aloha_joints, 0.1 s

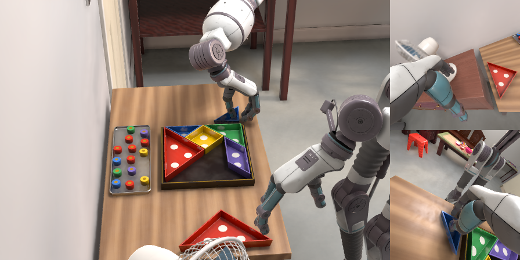R joints 30 56 -49 107 84 -96 -114, 385 -307 29, 6 -3 -100, -90 43 -6, 15, tips 22 40 153, 30 76 155, 5 75 154. L joints 34 61 -32 123 41 -75 45, 591 317 247, 0 0 -100, -100 0 0, 119, tips 21 13 152, 30 -130 154, 6 -130 154. Torso joints 568. Base. Camera 1117 1041 1132, -31 -73 -61, -91 40 -1
[0.587, 1.065, -0.560, 2.140, 0.718, -1.315, 0.792, 1.00, 0.021, 0.013, 0.152, 0.030, -0.130, 0.154, 0.006, -0.130, 0.154, 0.529, 0.980, -0.857, 1.876, 1.472, -1.667, -1.996, 0.13, 0.022, 0.040, 0.153, 0.030, 0.076, 0.155, 0.005, 0.075, 0.154, 0.568, 0.000, 0.000, 0.000]

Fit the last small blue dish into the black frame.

[0.587, 1.065, -0.560, 2.140, 0.718, -1.315, 0.792, 1.00, 0.021, 0.013, 0.152, 0.030, -0.130, 0.154, 0.006, -0.130, 0.154, 0.528, 0.979, -0.857, 1.874, 1.470, -1.666, -1.997, 0.06, 0.022, 0.044, 0.153, 0.030, 0.071, 0.155, 0.005, 0.072, 0.154, 0.568, 0.000, 0.000, 0.000]
